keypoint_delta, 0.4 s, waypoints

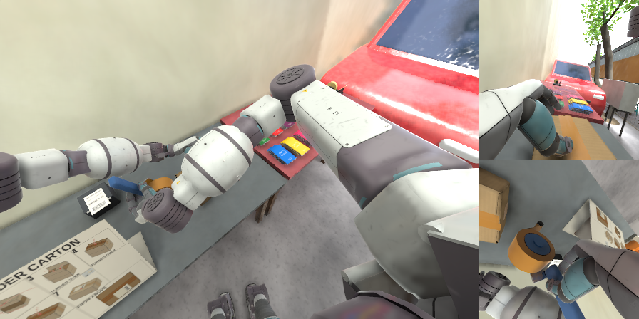R -354 499 259, -73 5 68, -32 85 -42, 10, tips 39 45 152, 27 82 156, 6 68 150. L -155 629 527, 79 59 -17, -45 36 -81, 68, tips 26 -15 153, 30 -103 154, 6 -103 155. Base. Head -14 52. Camera 771, 0 78 62, 100 0 0

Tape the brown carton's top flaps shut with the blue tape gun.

R506517501493511491497491495t484519493i502477492m500500500 L502505498498502499502497506t488505500i500500500m500500500 B500500500 E499500
